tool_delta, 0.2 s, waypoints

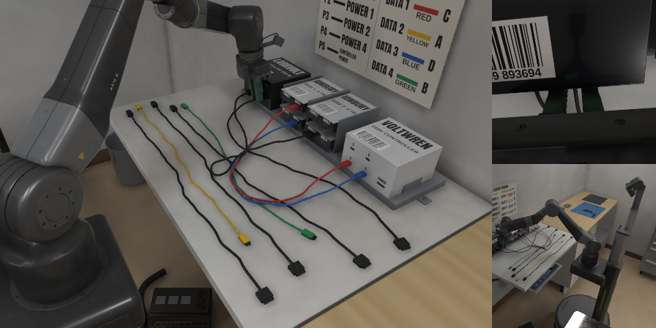R 36 524 1051, 14 99 9, 52 1 -86, 15. Base. Camera 575, 0 59 80, 100 -1 0

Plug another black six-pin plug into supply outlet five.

R499500500500500500515 B500500500
